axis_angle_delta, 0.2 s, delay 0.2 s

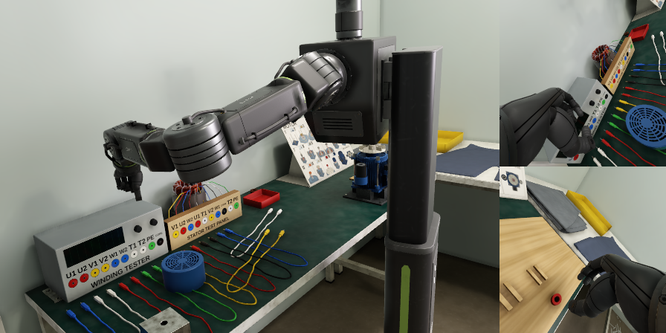R -18 -709 97, 0 0 -100, -9 -100 0, 35, tips 13 16 104, 20 63 105, 5 64 105, -8 34 56, -18 33 50. L 503 321 267, 0 0 -100, -76 66 0, 10, tips 14 -23 90, 15 -56 92, 6 -36 63, -9 -34 55, -18 -33 50. Base. Camera -230 1015 627, 48 -83 -29, -88 -48 -8

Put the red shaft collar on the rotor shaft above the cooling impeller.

right position: 0.5 0.1 -3.2; rotation: -0.02 -0.02 1.00 15.5; gripper: 3.5; thumb: 0.0 -0.1 0.0; index: 0.0 -0.1 0.0; ring: 0.0 0.0 0.0; little: 0.0 -0.1 -0.1
left position: 0.0 0.0 0.0; thumb: 0.0 0.0 0.0; index: 0.0 0.0 0.0; middle: -0.1 0.0 0.0; ring: 0.0 0.0 0.0; little: 0.0 0.0 -0.1
base: 0.0 0.0 0.0
